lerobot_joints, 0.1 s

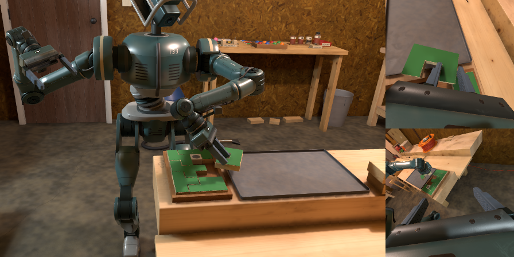R joints -4 60 53 125 -67 89 -4, 343 -338 299, 56 65 -51, 65 -73 -21, 110. L joints 88 20 -99 88 -123 112 132, 532 186 91, 26 65 -71, 93 -38 0, 38. Torso joints 307. Base. Camera 1476 -99 602, -90 17 -39, 16 99 5
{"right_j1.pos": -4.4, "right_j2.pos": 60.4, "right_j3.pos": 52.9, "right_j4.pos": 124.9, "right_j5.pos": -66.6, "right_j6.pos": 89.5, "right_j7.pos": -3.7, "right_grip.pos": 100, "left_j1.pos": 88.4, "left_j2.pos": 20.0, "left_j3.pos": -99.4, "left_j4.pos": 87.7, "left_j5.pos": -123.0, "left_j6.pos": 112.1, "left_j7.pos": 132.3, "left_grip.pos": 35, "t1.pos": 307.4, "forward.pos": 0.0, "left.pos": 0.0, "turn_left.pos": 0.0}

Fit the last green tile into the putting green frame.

{"right_j1.pos": -4.5, "right_j2.pos": 60.0, "right_j3.pos": 53.0, "right_j4.pos": 125.1, "right_j5.pos": -66.8, "right_j6.pos": 89.6, "right_j7.pos": -3.9, "right_grip.pos": 100, "left_j1.pos": 89.9, "left_j2.pos": 11.9, "left_j3.pos": -102.9, "left_j4.pos": 78.2, "left_j5.pos": -114.9, "left_j6.pos": 113.3, "left_j7.pos": 140.2, "left_grip.pos": 27, "t1.pos": 309.7, "forward.pos": 0.0, "left.pos": 0.0, "turn_left.pos": 0.0}
